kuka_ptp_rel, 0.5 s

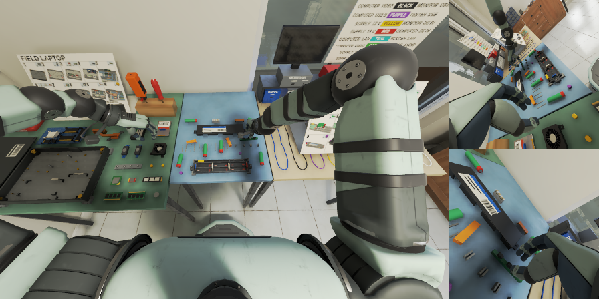R joints 126 2 18 104 15 15 -2, 556 -118 46, 1 1 -100, 100 9 1, 18, tips 12 24 105, 20 54 106, 5 55 105, -8 33 56. L joints 157 49 6 109 13 -40 -97, 447 280 168, 0 0 -100, -35 94 0, 24, tips 13 -21 104, 20 -57 105, 5 -58 105, -9 -34 55. Torso joints 690. Base. Head 0 58. Camera 123 1 608, 53 0 -85, 0 -100 0

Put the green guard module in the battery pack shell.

R: PTP_REL {A1 0.00, A2 0.27, A3 -0.25, A4 0.08, A5 -0.25, A6 0.07, A7 -0.31}
R: GRIP(17.4)
L: PTP_REL {A1 -0.40, A2 -0.13, A3 0.28, A4 0.02, A5 -0.23, A6 0.06, A7 0.02}
L: GRIP(23.6)
